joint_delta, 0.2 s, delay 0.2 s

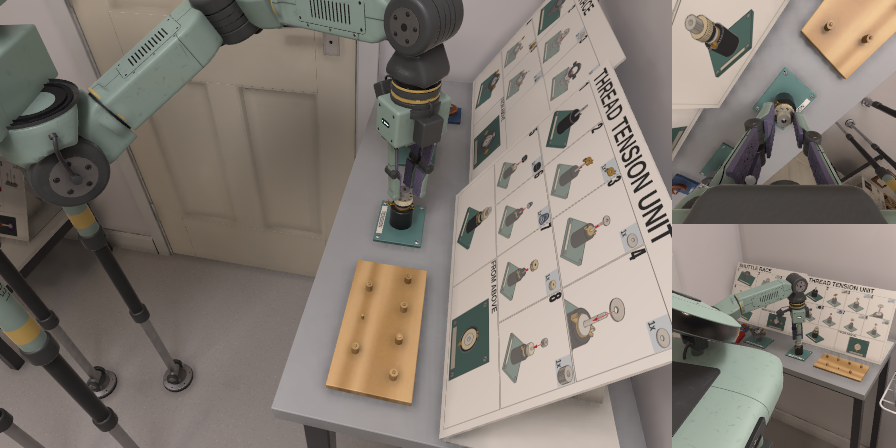R joints -40 117 86 85 63 96 -162, 758 -59 86, 0 0 -100, -91 -42 0, 24. Torso joints 593. Camera 642 -589 529, 1 71 -70, 100 -4 -2

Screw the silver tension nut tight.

R500500500500500500502487
